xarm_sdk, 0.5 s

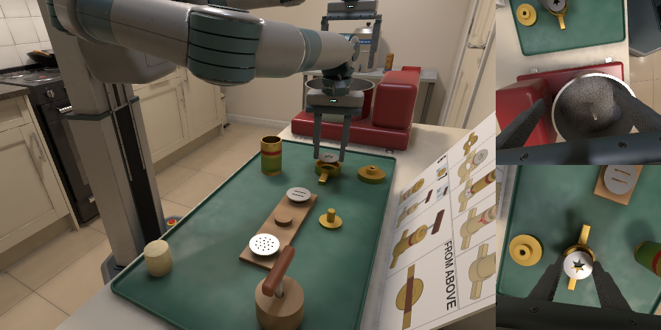R 636 -137 857, -1 0 -100, -99 11 1, 53. L 674 114 1048, 0 0 -100, -96 27 0, 128. Base. Camera 599 -867 1210, -22 86 -47, 97 22 -4
right.set_servo_cartesian([636.2, -137.2, 856.9, 179.6, -0.3, -96.2])
right.set_gripper_position(354)
left.set_servo_cartesian([674.2, 114.0, 1047.5, 179.9, 0.1, -105.6])
left.set_gripper_position(850)
base.move(0.0, 0.0, 0.0)

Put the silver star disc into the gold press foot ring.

right.set_servo_cartesian([637.2, -135.5, 855.9, 180.0, 0.2, -96.9])
right.set_gripper_position(288)
left.set_servo_cartesian([673.3, 112.9, 1048.2, 179.9, 0.1, -105.6])
base.move(0.2, -0.2, 0.0)
